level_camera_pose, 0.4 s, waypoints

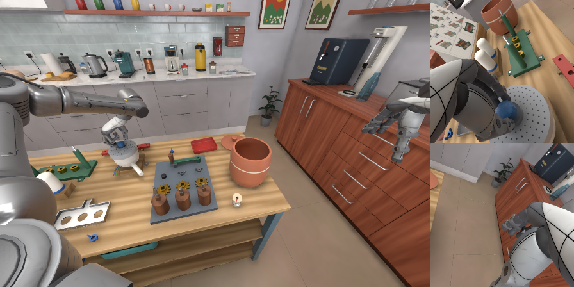R 435 238 311, 0 100 0, 31 0 95, 104, tips 9 -10 133, 25 112 135, 7 113 135, -11 113 131. L -461 444 566, 0 100 0, 89 0 45, 24, tips 15 -30 134, 26 -71 136, 6 -69 135, -11 -46 60. Base. Head 18 38. Camera 610, 0 62 78, 100 0 0
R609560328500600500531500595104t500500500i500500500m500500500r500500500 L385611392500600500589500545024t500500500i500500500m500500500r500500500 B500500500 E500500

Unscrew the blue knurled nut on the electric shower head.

L385611392500600500593500536028t500502500i500497500m500497500
